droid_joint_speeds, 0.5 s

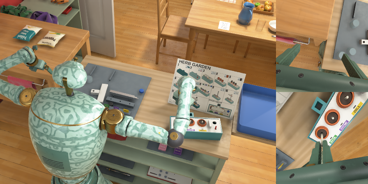R joints 108 96 -69 104 -147 151 -25, 368 -542 173, -1 1 -100, -49 -87 0, 6. L joints 136 89 -75 144 151 -127 102, 362 332 227, 44 -1 -90, 0 -100 1, 110. Torso joints 196. Base. Camera -709 -620 1391, 67 21 -72, 31 -95 2

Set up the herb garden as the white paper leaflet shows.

[0.02, 0.02, -0.07, 0.03, 0.09, -0.13, 0.11, 1.00, 0.00, 0.00, 0.00, 0.00, 0.00, 0.00, 0.00, 0.00, 0.000, 0.000, 0.000, 0.000]
